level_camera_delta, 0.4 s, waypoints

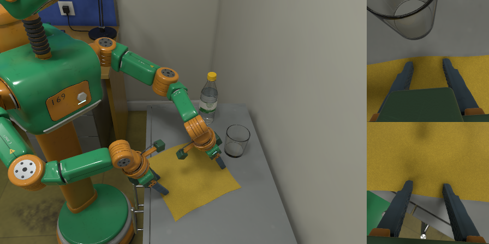R -36 722 471, 39 89 22, 50 -1 -87, 48. L 150 721 573, 40 89 23, 49 0 -87, 47. Camera 738, 3 69 72, 100 -5 0

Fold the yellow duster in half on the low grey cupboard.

R499504500500500500500 L499504500500500500500
